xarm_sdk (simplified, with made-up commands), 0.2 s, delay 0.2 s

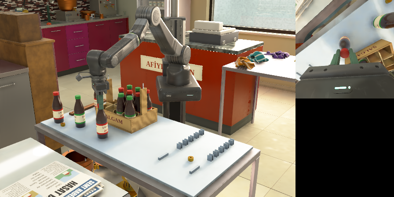R 582 -434 181, -1 0 -100, -95 -31 1, 27. Base. Camera 1999 -256 724, -94 3 -34, 4 100 -2
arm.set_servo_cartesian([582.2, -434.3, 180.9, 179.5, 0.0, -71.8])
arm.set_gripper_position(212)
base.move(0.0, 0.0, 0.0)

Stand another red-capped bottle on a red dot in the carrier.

arm.set_servo_cartesian([555.5, -445.2, 248.2, 179.7, -0.1, -72.0])
arm.set_gripper_position(0)
base.move(0.1, 0.1, 0.0)
